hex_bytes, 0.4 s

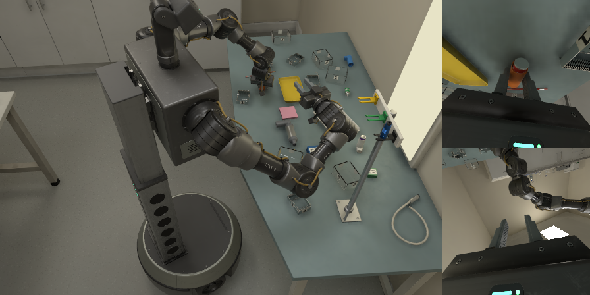R 293 934 1127, -39 1 92, -92 -1 -39, 36. L 183 1231 1470, 13 86 49, -96 -1 28, 27. Base. Camera 1255, -2 76 65, 100 3 0

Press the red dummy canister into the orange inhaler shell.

8087FE800800800800AD081A7FA829800800800FFE800800800
